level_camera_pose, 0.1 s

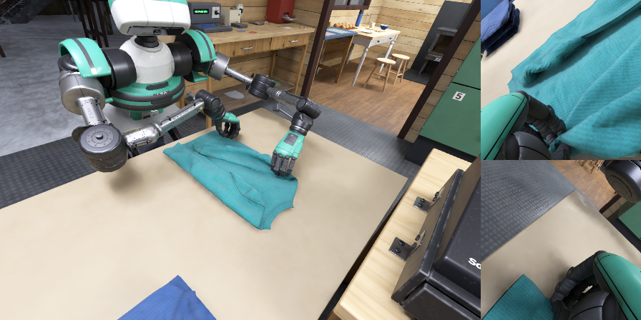R -18 517 828, 3 100 3, 59 -5 80, 0, tips 16 49 118, 21 56 123, 4 58 123, -13 60 122, -28 62 110. L 178 515 642, 0 100 -1, 58 1 82, 0, tips 17 -45 119, 21 -60 123, 4 -61 123, -12 -62 122, -28 -64 109. Base. Camera 1331, 6 61 79, 100 -9 0
R496629457503600503559495580000t500500500i500500500m500500500r500500500l500500500 L544629410500600499558501582000t500500500i500500500m500500500r500500500l500500500 B500500500

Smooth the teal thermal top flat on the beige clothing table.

R495629457t503515492i499487495m500495498r500497500l500497500 L544629410500600499558500582000t502483492i499515495m500506499r500504500l500504500
